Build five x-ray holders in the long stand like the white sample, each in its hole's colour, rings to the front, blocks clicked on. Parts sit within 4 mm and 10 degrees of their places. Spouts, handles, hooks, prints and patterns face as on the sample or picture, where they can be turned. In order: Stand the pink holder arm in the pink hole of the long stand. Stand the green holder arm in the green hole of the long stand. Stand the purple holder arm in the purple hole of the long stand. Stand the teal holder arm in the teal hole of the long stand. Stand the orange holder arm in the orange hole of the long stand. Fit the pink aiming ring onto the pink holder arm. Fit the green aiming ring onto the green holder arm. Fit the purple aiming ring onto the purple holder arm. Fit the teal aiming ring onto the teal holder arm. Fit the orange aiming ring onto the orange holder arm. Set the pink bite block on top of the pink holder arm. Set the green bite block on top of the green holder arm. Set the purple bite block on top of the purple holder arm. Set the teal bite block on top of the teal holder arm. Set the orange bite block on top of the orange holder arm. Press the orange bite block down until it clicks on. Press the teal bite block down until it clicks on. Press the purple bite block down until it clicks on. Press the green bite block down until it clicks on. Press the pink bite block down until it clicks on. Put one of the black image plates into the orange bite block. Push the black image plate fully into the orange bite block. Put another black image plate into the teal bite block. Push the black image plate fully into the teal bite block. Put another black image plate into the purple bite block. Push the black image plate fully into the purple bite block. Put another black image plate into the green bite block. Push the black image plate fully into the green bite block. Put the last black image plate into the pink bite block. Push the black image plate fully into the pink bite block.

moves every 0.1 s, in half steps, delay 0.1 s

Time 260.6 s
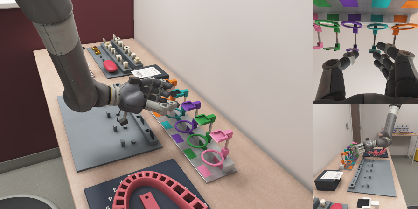C534 R517617429589526536462500593041t500467676i530539678m500532676r470538678e441508370

hold
Rm500497502
Rm500497502
Rm500497502
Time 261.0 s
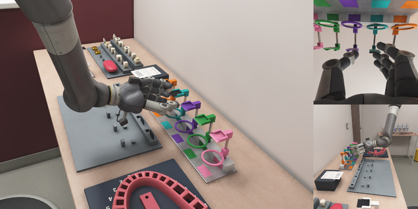C534 R516617429589526537462500593041t500467676i530539678m500531678r470538678e441508370

hold
Rm500500501
R490498497498500501500m500502499
R466492491498500507500m500504498
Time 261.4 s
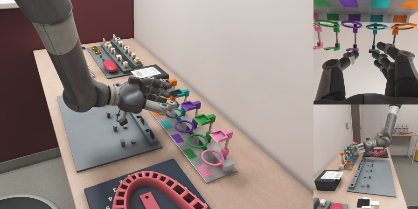C534 R516617429589526537462500593038t500467676i530539678m500528679r470538678e441508370

R453490490495500514500
R463496500491498524500m500501499
R481504512487498532500e475424546
R489506518485498536500e472424556
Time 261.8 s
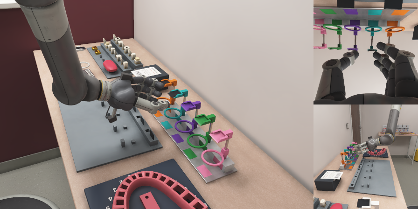C534 R508616428586537536461499592041t500467676i530539678m500532678r470538678e437498372

R487504520486500538500e470428560
R486504518486500538500
R488506517485498536500
R489506516485498536500
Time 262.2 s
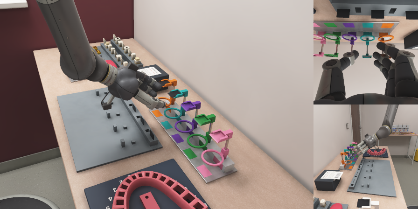C534 R505618432572562531461499592041t500467676i530539678m500531677r470538678e431484384

R489506518486500538500
R487506520486500538500
R489506518484498539500
R489508518484498539500
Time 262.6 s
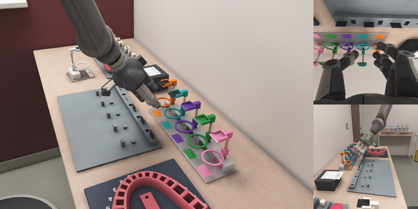C534 R502620436552582524460498592041t500467676i530539678m500531677r470538678e427476396

R489508518485500536500
R489510518485500536500
R489510518485498536500
R490510517485500536500
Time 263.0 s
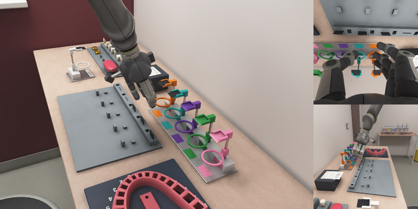C534 R499622440527595515459498591041t500467676i530539678m500531677r470538678e426476410

R489510516485500536500
R490510517485498536500
R487514520486498538500
R484518522486500538500
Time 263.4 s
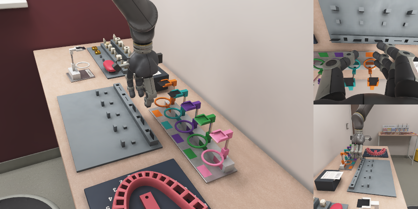C534 R496624443500600504459497591041t500467676i530539678m500531677r470538678e430484419

R475524531487500532500e525566544
R462532543489500523500e513552548
R459532543495500514500e505534536
R478518524e500516517
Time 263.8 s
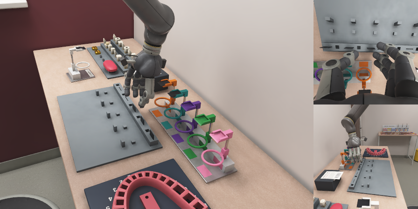C534 R490629450477597494459496591041t500467676i530539678m500531677r470538678e435498428

Re501504502
R500498497500500500500
hold
R498508501
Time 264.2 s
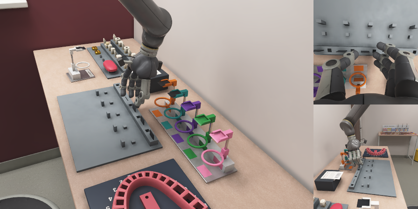C534 R487631453475597493459496591040t500467676i530539678m500531677r470538678e435500431

R500522500500502500500
R502534499
R502534499500502500500
R500524500
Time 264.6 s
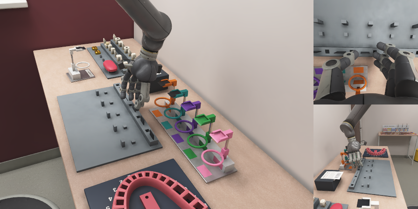C534 R487636453474596493460496592040t500467676i530539678m500531677r470538678e437503431

R499512498
hold
hold
Rt500506500m500494501
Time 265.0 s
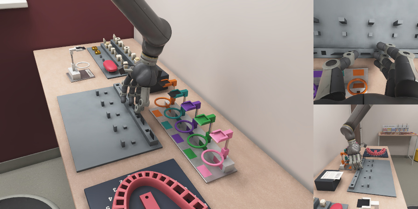C534 R487639453475596494461496592040t500467676i530539678m500531677r470538678e437505431

Rt500508500m500490501
hold
hold
Rt500504500m500494499
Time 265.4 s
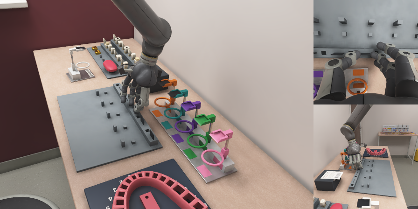C534 R487639453475597494461496592028t500473676i530539678m500524679r470538678e437505431

Rt500506500m500491498
Rt500508499m500488496
Rt500510498m500486495
Rt500511497m500484494
Rt500512496m500482493
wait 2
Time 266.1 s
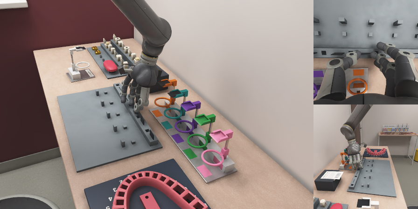C534 R487639453475597494461496592025t500474677i530539678m500523679r470538678e437505431

R500482500
R500464500
R500450500
R500448497502500499500
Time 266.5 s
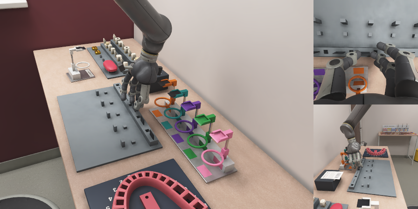C534 R487635453475597494461496592025t500474677i530539678m500523679r470538678e436502431

R508460484506500488500
R513478470511500474500
R515484464513500468500
R517484462515498466500
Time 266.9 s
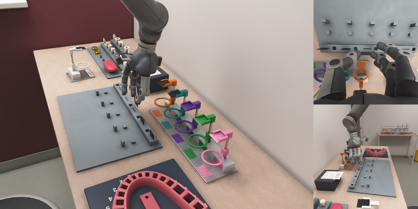C534 R489627450484599498460496592025t500474677i530539678m500523679r470538678e432491426

R518486464515498466500
R517488462515500466500
R517488462517500465500
R518488464517498465500
